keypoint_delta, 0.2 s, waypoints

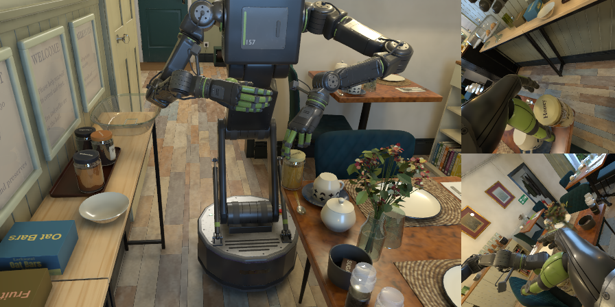R 86 294 988, 90 12 43, 43 0 -90, 94, tips 15 -8 124, 21 102 125, 4 102 126, -13 102 121, -28 101 104. L 216 481 984, 0 100 0, 68 0 73, 94, tips 15 8 124, 23 -101 125, 6 -102 125, -10 -40 66, -21 -39 60. Camera 1365, 1 45 89, 100 -2 0

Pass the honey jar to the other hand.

R500500500498500504502500496t500499500i500500500m500501500r500500500l500500501 L500515500493501494506500508t500495500i500506500m500505500r500500500l500500500
